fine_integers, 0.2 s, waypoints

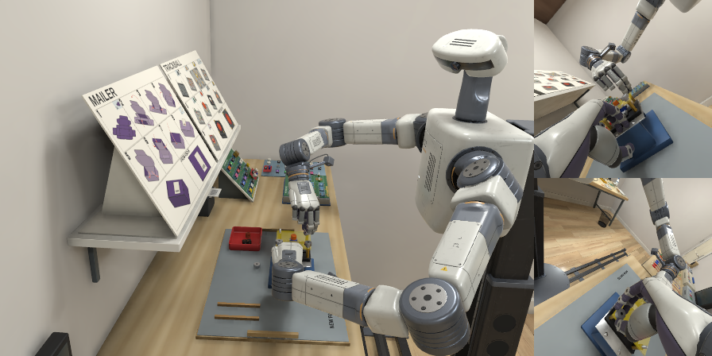R 430 -22 992, 0 0 -100, -32 95 0, 10, tips 11 33 124, 24 58 125, 6 59 125, -9 40 58, -21 41 52. L 467 103 935, 2 -59 -81, -1 81 -59, 26, tips 15 -26 124, 24 -67 125, 6 -67 125, -10 -40 66, -22 -39 59. Base. Camera 471 1118 1579, 6 -93 -36, -100 -8 2
42984,-2172,99211,-5153,30962,-52,1047,1138,3306,12381,2432,5766,12492,603,5940,12508,-938,4032,5786,-2132,4057,5232,46733,10280,93523,-213,29696,-9716,2636,1507,-2607,12401,2421,-6750,12495,619,-6735,12485,-997,-3994,6620,-2162,-3872,5907,0,0,0

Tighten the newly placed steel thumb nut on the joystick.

43167,-2096,99124,-45,31401,-67,0,1869,5391,11685,2211,4824,12181,576,4973,12086,-943,4078,5741,-2113,4091,5159,46660,10371,92396,-169,29985,-9408,1164,1589,-2628,12397,2329,-6674,12591,551,-5589,12328,-999,-3994,6627,-2124,-3893,5826,-7,-56,-2
